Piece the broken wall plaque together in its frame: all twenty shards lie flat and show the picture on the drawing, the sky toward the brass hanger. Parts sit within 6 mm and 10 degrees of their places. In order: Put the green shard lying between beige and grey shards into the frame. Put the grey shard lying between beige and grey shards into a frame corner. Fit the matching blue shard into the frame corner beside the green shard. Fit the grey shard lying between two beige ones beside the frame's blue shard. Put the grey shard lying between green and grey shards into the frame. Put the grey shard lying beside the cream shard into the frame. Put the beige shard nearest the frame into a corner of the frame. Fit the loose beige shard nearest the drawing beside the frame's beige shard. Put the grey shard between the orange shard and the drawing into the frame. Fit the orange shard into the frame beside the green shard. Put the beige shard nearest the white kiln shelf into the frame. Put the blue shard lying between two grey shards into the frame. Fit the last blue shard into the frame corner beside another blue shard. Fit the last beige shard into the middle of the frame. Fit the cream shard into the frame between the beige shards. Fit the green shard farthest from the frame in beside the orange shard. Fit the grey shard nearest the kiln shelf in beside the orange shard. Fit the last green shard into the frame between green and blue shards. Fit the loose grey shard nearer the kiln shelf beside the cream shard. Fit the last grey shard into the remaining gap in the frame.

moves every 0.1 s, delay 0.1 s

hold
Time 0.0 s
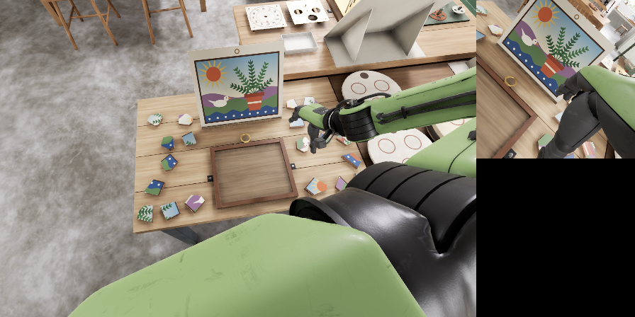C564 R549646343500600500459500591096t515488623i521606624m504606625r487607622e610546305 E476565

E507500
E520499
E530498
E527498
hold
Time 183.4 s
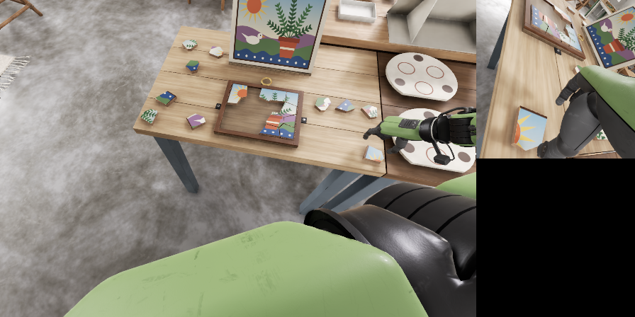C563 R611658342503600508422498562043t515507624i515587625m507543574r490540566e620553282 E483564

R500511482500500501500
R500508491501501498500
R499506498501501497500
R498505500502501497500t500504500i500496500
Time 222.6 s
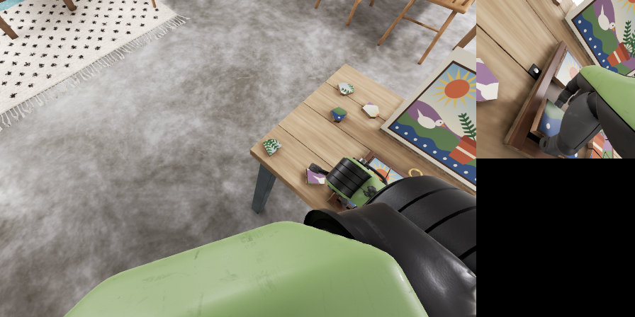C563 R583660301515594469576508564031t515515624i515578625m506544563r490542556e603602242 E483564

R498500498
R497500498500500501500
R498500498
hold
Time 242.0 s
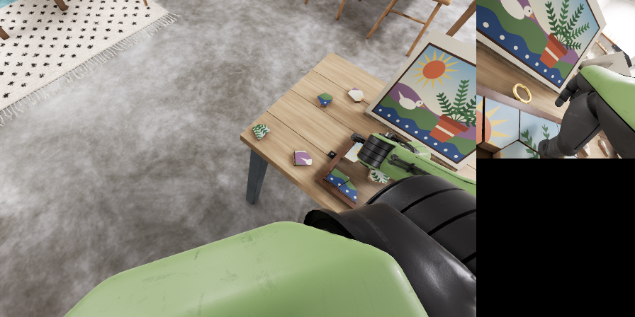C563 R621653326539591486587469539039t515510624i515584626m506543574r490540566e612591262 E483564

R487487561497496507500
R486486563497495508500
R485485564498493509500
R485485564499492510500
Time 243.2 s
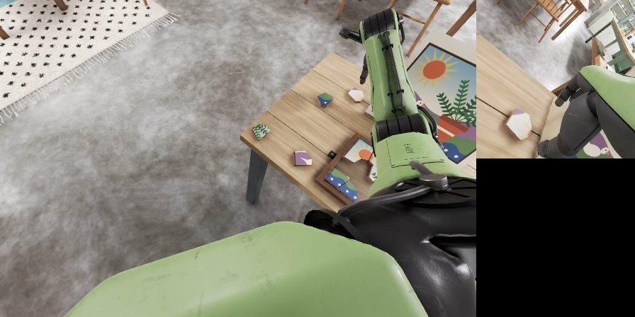C563 R607635397513598487572499570040t515509624i515584626m506543574r490540566e580596311 E483564

R501497509
R500499503
hold
hold
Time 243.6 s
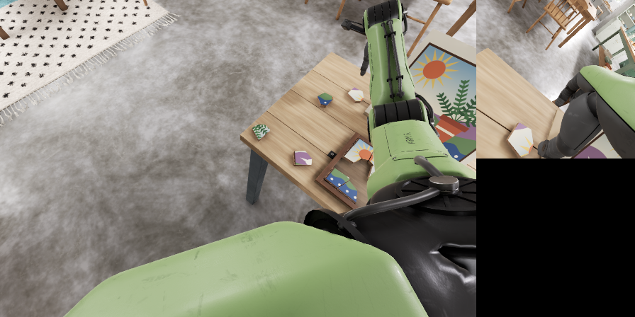C563 R607634402513599489568499573040t515509624i515584626m506543574r490540566e577593315 E483564

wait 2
B500500498
R500500500 B500500494
B500500491
hold
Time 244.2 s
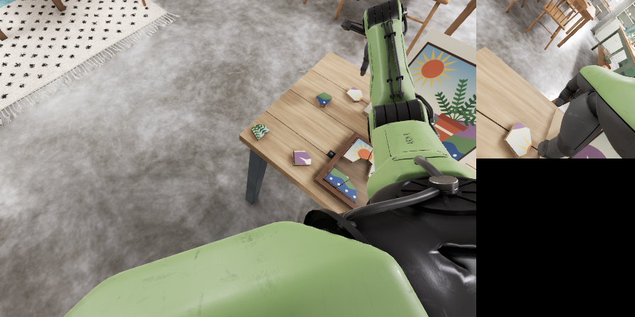C563 R607634402513599489568499573040t515509624i515584626m506543574r490540566e578593315 E483564

hold
hold
hold
R500502500
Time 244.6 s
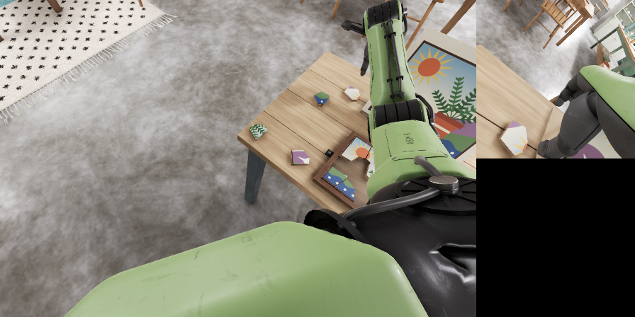C563 R607634402513599489568499573040t515509624i515584626m506543574r490540566e578593315 E483564

R500509500e500509500
R500518500e500519500
R500525500e500525500
R500527501e500524500
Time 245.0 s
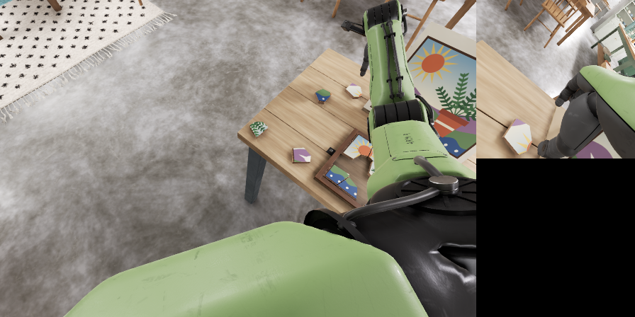C563 R607634402513599489568499573040t515509624i515584626m506543574r490540566e578591315 E483564

R500527500e499524500
R499525500e500524500
R499522500e500523500
R500515500e501520500
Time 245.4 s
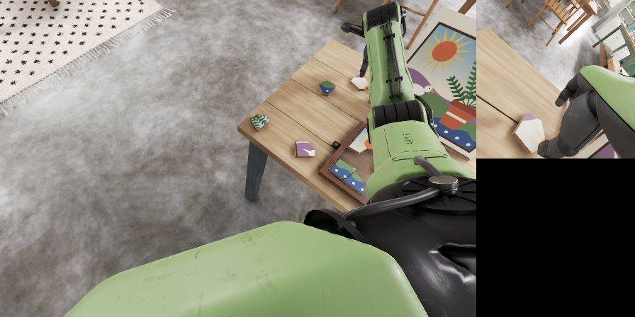C563 R607635402513599489568499573040t515509624i515584626m506543574r490540566e577592315 E483564

R500507500
hold
hold
hold
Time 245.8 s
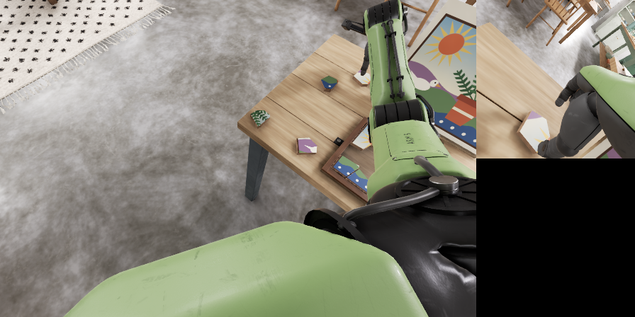C563 R607634402513599489568499573040t515509624i515584626m506543574r490540566e578593315 E483564

hold
R500508499
R499515498500499500500
R499521497
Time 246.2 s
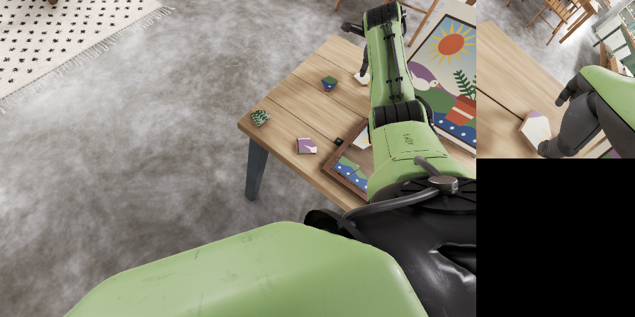C563 R607636402513599489568499573040t515509624i515584626m506543574r490540566e578593315 E483564

R500522497501499500500t500504500i500497500
R500518499t500505500i500496500
R500512500
R500506500t500504500i500496500
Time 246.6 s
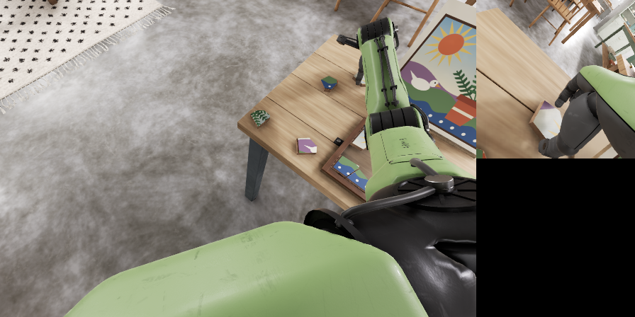C563 R607644401513599490567499574035t515512624i515581626m506543574r490540566e577596313 E483564

R500502500500500500500t500503500i500495500
Rt500503500i500494500
R499500500t500501500i500497500
Rt500506499i501494499m500500499r500500499
Rt501511498i502490498m500500497r500500497
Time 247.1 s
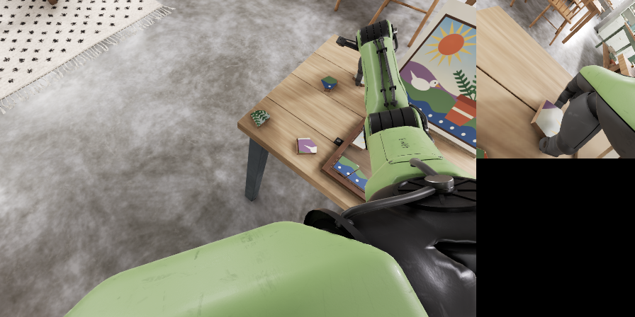C563 R607645401512599490567499574032t515514625i514578626m506543574r490540566e577596313 E483564

Ri501489498
R500500500t501513498i501488498m500500497r500500497
Rm500500497r500500497
Rm500500497
R500496500t501512499m500500497r500500497
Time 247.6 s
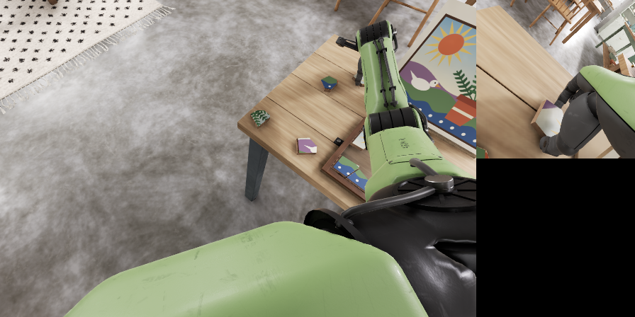C563 R607645401512599490567499574030t515515624i515577625m506543570r490541562e577596313 E483564

R500490500
R500486501502498498500m500500497r500501497
R500488502506495495500
R499490501511490492500m500500497r500501498
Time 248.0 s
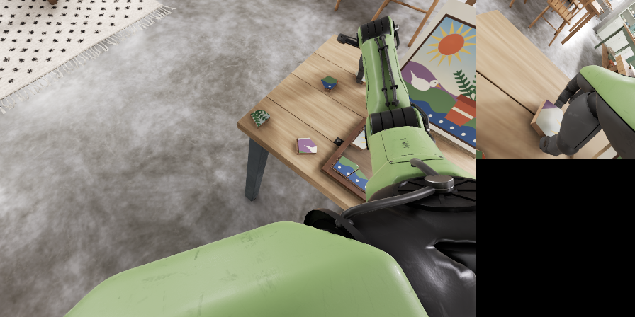C563 R607642401514599491566497575030t515515624i515577625m506543566r490541559e577596313 E483564

R498489500514484489500
R494488496516479487500m500501498r500501499
R490486490517475487500
R486487484515471487500
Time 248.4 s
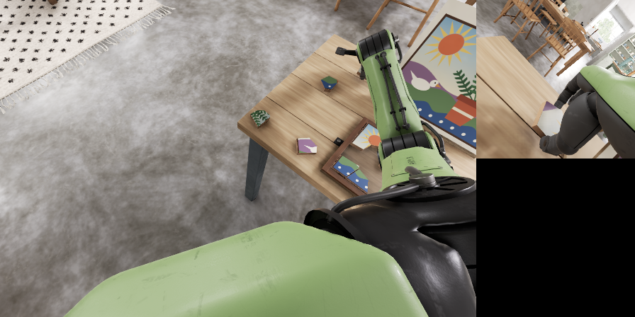C563 R607637402528595514547474584029t515516624i515577625m506544563r490542557e586601300 E483564

R484488479512469487500
R484491475508468487500
R485493474504467487500
R486494473499466487500
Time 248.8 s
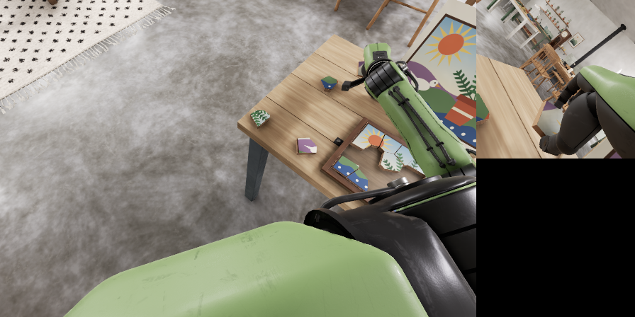C563 R600631394532583546495453588030t515516624i515577625m506544563r490543556e608591278 E483564

R486495474495466488500
R485496477492467488500
R484496480489468488500
R482497482487469488500
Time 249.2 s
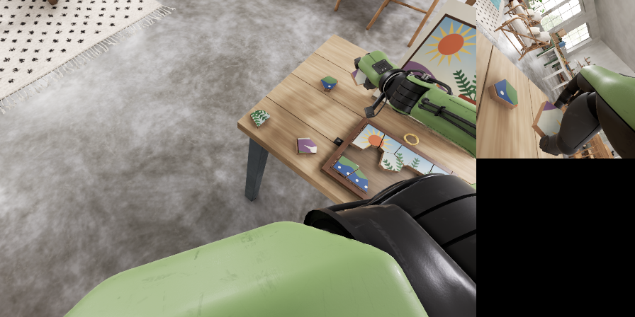C563 R594629385524581554452462579030t515516624i515577625m506544563r490543556e618571277 E483564

R478498484485469488500
R473499484483470489500
R469501483482471489500
R466504481481472490500
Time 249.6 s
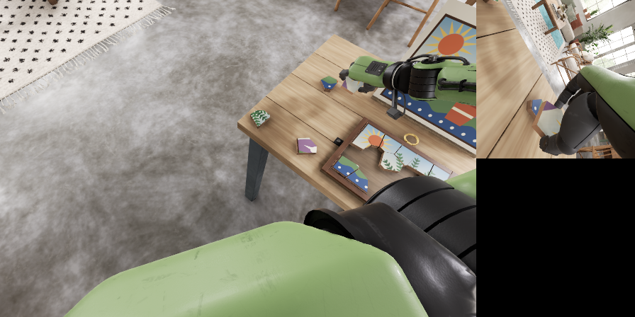C563 R584629377516588545417487554030t515516624i515577625m506544563r490543556e617544290 E483564

R465506479481473490500
R467507479482476491500
R472507480485481493500
R478506482488486495500
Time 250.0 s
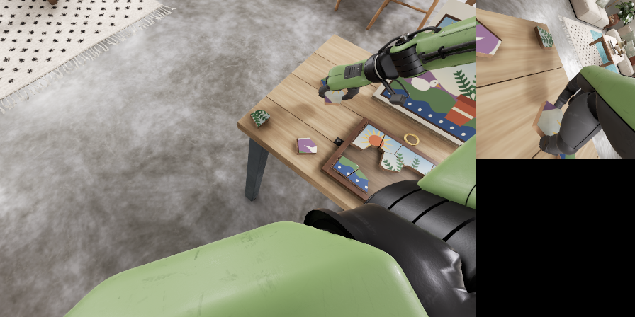C563 R570632367515595527402510519030t515516624i515577625m506544563r490543556e602528310 E483564

R483505484490489497500
R489503489493492498500
R495501495497496499500
R498500499
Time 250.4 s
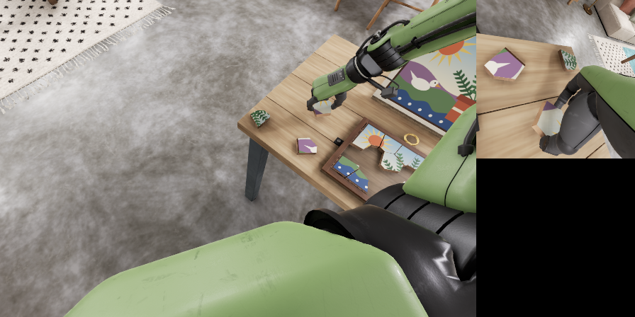C563 R562635360516597515401517500030t515516624i515577625m506544563r490543556e592524318 E483564

hold
hold
hold
B499500498
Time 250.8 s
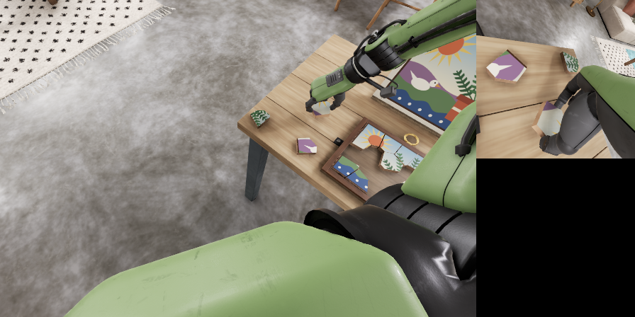C563 R562635360517598515401517499030t515516624i515577625m506544563r490543556e592524319 E483564

B495500489
B486500471
R502499499 B477501453
R503499497 B472502442
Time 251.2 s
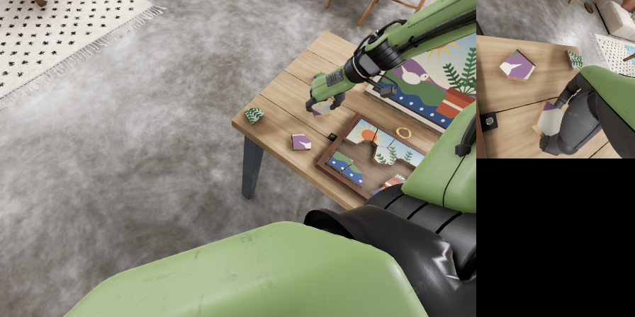C564 R562635359517598514402517499030t515516624i515577625m506544563r490543556e590523320 E483564

B472502441
B476501451
B483501468
R497500502
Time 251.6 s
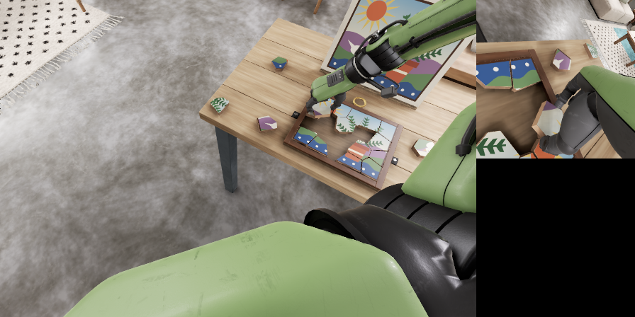C563 R562635360516598515401517499030t515516624i515577625m506544563r490543556e590524321 E483564

R497500502
hold
hold
hold
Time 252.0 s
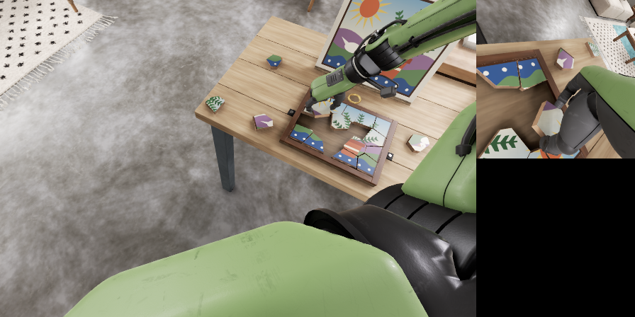C564 R562635360517598515401517499030t515516624i515577625m506544563r490543556e592524318 E483564

hold
hold
hold
hold
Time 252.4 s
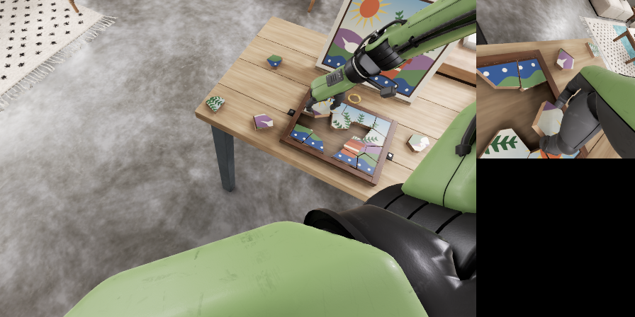C563 R562635360517598515401517499030t515516624i515577625m506544563r490543556e592524319 E483564

R500502499
R500504500
R500504500
hold
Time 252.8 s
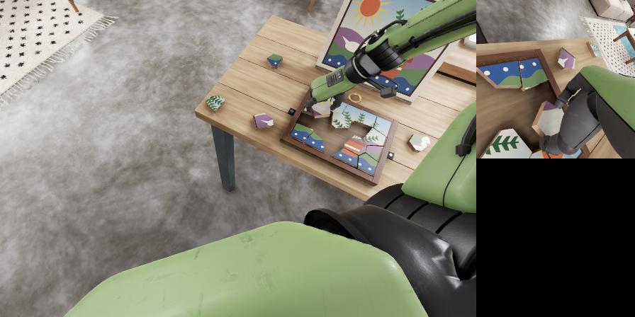C563 R562635360516598515401517499030t515516624i515577625m506544563r490543556e592523319 E483564

hold
R501499495500501504500
R503499490499503507500
R506501487498503509500
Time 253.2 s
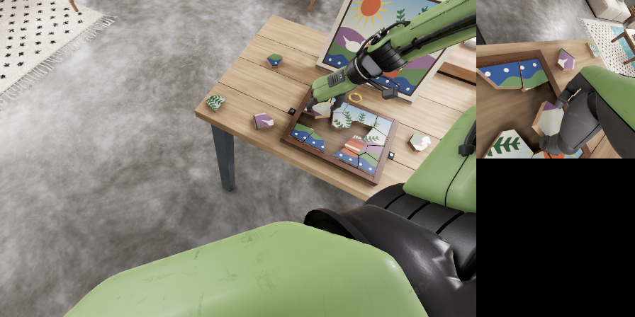C563 R563635359513598514401514500030t515516624i515577625m506544563r490543556e594524317 E483564

R506504487498503508500
R503505491500502504500
R500505496501501500500
R499505499502500497500
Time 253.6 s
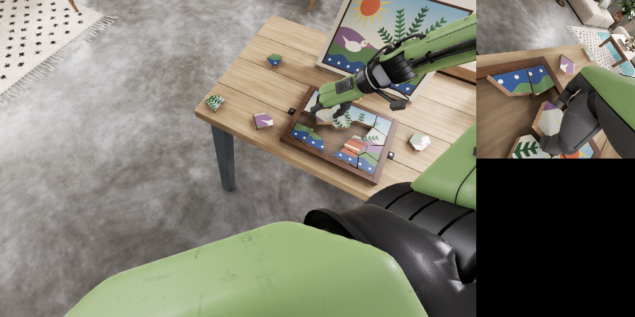C563 R564636354505599513400505503030t515516624i515577625m506544563r490543556e601528312 E483564

R499505500
R499503500501500498500
R500501501
R501499502501500499500
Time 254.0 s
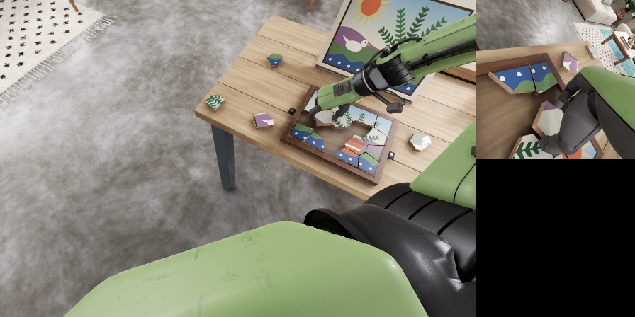C563 R564638354509599515400508503030t515516624i515577625m506544563r490543556e600528312 E483564

R501499502501500499500
Rt501513498m500501500r499501499
hold
hold
R500500500501500499500
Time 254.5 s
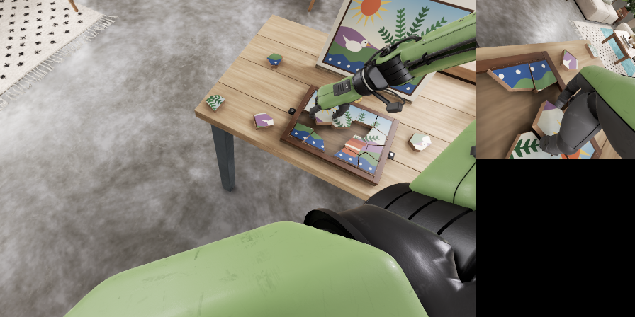C563 R564638355509598515400509504030t515516624i515577625m506545563r489543556e600528313 E483564

R501501501502500499500
R501501502502500499500
hold
R500500501
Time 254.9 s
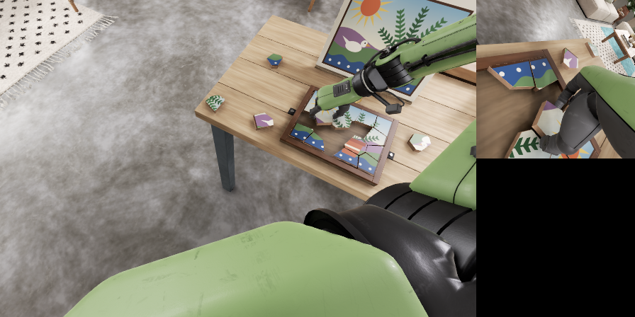C563 R565638356511598518401510504030t515516624i515577625m506545563r489544556e600529312 E483564

Rt501509499i501491499
R500500500t500503500i500497500
Rt500499500i500501500
Rt500498500i500502500
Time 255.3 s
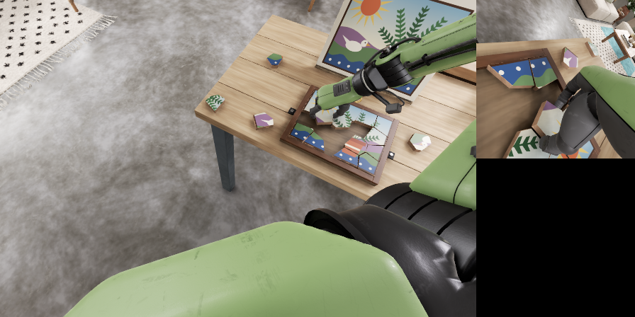C563 R565638356511598518401510504031t516515624i515577625m506545563r489544556e600528312 E483564

Rt500497500i500503500
hold
Rm500499504r500498504
Rm500498507r501497506
